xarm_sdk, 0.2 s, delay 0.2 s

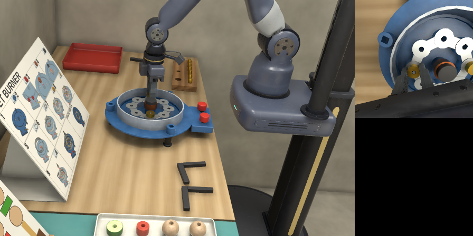R 457 30 87, 0 0 -100, -25 97 0, 25. Base. Camera 486 1201 701, -9 -86 -51, -99 4 11
arm.set_servo_cartesian([457.4, 29.6, 86.9, 179.8, 0.0, -165.8])
arm.set_gripper_position(193)
base.move(0.0, 0.0, 0.0)

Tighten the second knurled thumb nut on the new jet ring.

arm.set_servo_cartesian([457.8, 29.9, 86.7, 179.9, -0.1, -164.8])
arm.set_gripper_position(270)
